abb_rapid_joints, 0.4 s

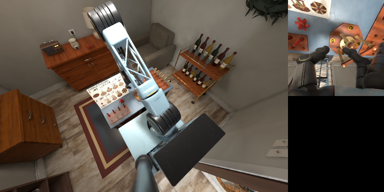R joints -5 50 -12 117 1 14 77, 606 -90 237, -2 -16 -99, 17 -97 15, 40, tips 0 -33 176, 30 124 157, 0 30 178, -30 122 160. Torso joints 756. Camera -6 166 1150, 40 -28 -87, -57 -82 0
MoveAbsJ [-5.3,50.1,-11.9,117.4,0.6,14.1,77.4], vmax, fine, tool0;
g_MoveTo 39.6;
Set_thumb [0.0,-32.6,175.9];
Set_index [30.3,124.2,157.2];
Set_middle [0.0,30.3,178.0];
Set_ring [-30.3,121.8,159.6];
Set_torso [756.5];

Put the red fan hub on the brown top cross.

MoveAbsJ [-15.5,56.8,-11.3,114.0,3.8,12.1,85.4], vmax, fine, tool0;
g_MoveTo 39.7;
Set_thumb [0.0,-32.7,175.9];
Set_index [30.3,123.9,157.6];
Set_middle [0.0,29.5,177.8];
Set_ring [-30.3,125.4,156.1];
